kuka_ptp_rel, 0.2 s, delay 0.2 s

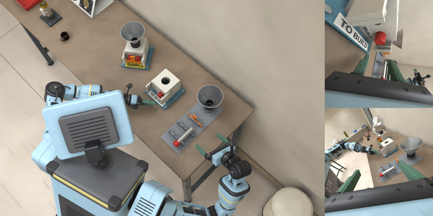R joints 44 47 25 116 -69 93 -14, 423 -332 1145, 37 85 -37, 84 -47 -25, 110. L joints 105 45 -111 102 -129 -7 99, 553 64 926, 42 -85 -32, -13 -40 91, 54. Torso joints 437. Base. Camera -93 -522 2701, 33 27 -91, 48 -87 -8

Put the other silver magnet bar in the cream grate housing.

L: PTP_REL {A1 -2.98, A2 -3.58, A3 5.68, A4 5.04, A5 -6.47, A6 15.55, A7 1.78}
